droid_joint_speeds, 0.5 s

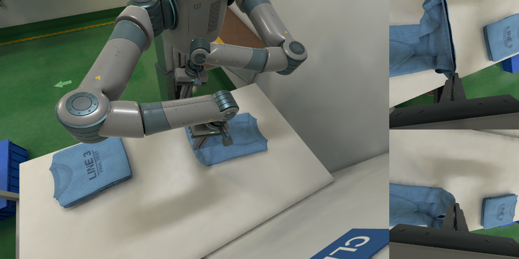R joints 94 54 -103 124 87 -95 95, 471 -327 270, -10 -22 -97, -40 -88 25, 5. L joints 79 -13 -91 118 77 -82 106, 253 -227 271, -11 -22 -97, -40 -88 25, 4. Torso joints 855. Base. Camera 664 -541 921, -35 34 -87, 64 76 5

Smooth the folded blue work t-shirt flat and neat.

[-0.12, -0.01, -0.11, -0.05, -0.16, 0.12, 0.00, 1.00, -0.13, 0.00, -0.16, -0.07, -0.16, 0.08, -0.04, 1.00, -0.001, 0.000, 0.000, 0.000]
